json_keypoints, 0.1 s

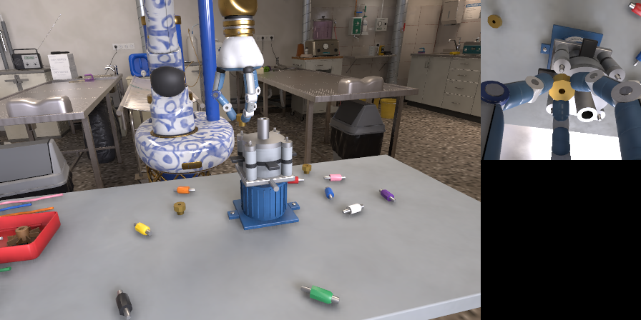R 480 136 1022, 0 0 -100, 36 93 0, 20, tips 0 -17 146, 16 10 146, -16 9 146. Base. Camera 1085 -8 1160, -91 21 -36, 23 97 -3
{"arm": {"points": [480.9, 135.9, 1141.7, 473.2, 117.0, 1021.8, 487.5, 154.7, 1021.7], "thumb": [0.0, -17.4, 145.9], "index": [16.2, 9.8, 146.0], "middle": [-15.7, 9.1, 145.9]}, "base": [0.0, 0.0, 0.000]}

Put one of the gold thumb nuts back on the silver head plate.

{"arm": {"points": [478.9, 136.0, 1140.5, 473.9, 124.2, 1020.5, 482.9, 147.7, 1020.5], "thumb": [0.0, -9.3, 142.8], "index": [5.1, 3.8, 140.9], "middle": [-5.8, 4.0, 140.9]}, "base": [0.1, 0.0, 0.000]}
